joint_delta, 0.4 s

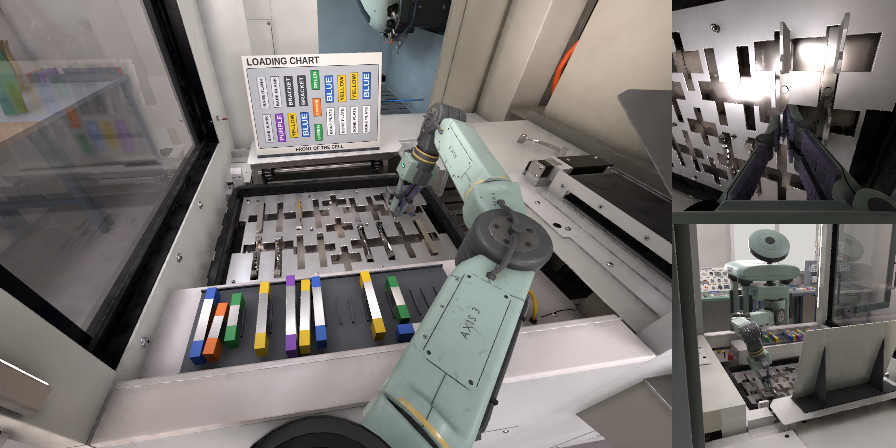R joints 55 96 -85 49 -71 99 -3, 814 -263 82, 0 30 -95, 0 -95 -30, 7. Torso joints 617. Base. Head -8 41. Camera 239 -11 542, 75 -10 -66, -14 -99 0

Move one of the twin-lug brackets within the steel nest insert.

R496499500474499506480494 B500500500
